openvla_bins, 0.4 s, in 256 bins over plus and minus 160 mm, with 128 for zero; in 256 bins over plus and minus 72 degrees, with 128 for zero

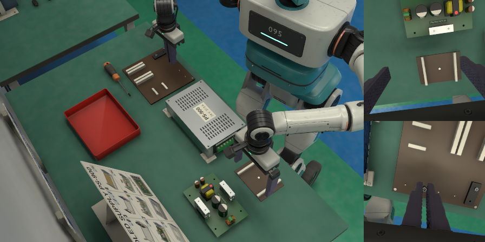R -39 -238 1614, 8 58 81, -63 -60 49, 8. L 209 157 1219, 8 57 82, -56 -65 51, 128. Base. Camera 1267, -8 -58 -81

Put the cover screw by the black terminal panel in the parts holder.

100 84 175 130 144 151 0 128 128 128 128 128 128 255 128 128 128
